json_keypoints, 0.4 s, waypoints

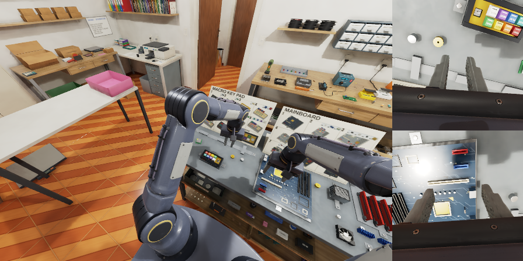R 456 -128 131, 0 1 -100, 1 100 1, 70. L 528 114 119, -1 1 -100, -19 98 1, 25. Base. Camera 43 41 695, 60 35 -72, 50 -86 0
{"right": {"points": [456.0, -128.5, 251.1, 455.4, -172.4, 130.7, 456.5, -82.7, 131.4]}, "left": {"points": [529.0, 113.7, 238.9, 524.0, 136.4, 119.1, 532.3, 92.4, 118.8]}, "base": [0.0, 0.0, 0.000]}

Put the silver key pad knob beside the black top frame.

{"right": {"points": [458.2, -207.5, 257.7, 457.4, -252.0, 137.5, 458.5, -162.3, 137.8]}, "left": {"points": [547.9, 22.1, 202.5, 541.6, 44.2, 82.6, 552.5, 0.8, 82.4]}, "base": [0.1, 0.0, 0.000]}
